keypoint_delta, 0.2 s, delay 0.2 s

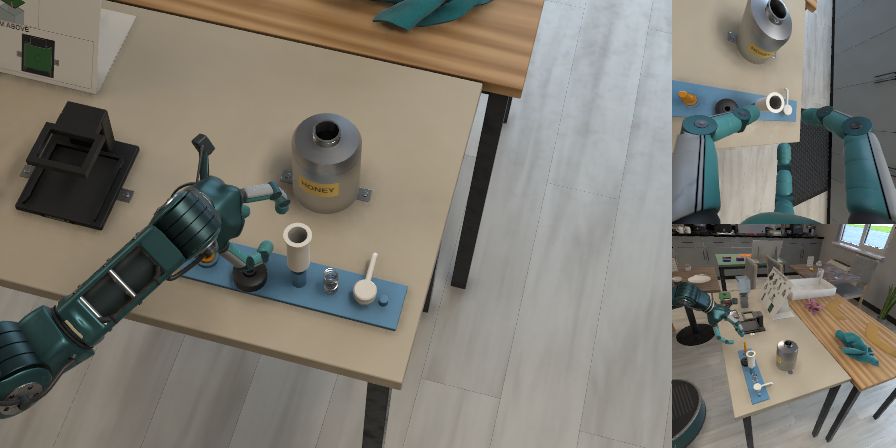R -82 1284 832, 57 74 37, 75 -27 -61, 54, tips 0 -41 152, 28 16 151, -28 16 151. Base. Camera 2275, 1 84 54, 100 -1 0

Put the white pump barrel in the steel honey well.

R509521487490490523514468539t500501501i506504502m494504502
